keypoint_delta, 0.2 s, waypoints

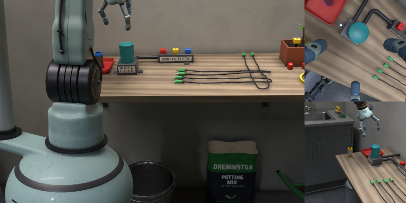R -137 344 1373, 4 95 32, 100 -4 -1, 95, tips 0 -55 146, 49 28 146, -48 28 147. Camera 582, -2 45 89, 100 4 0

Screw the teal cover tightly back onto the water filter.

done
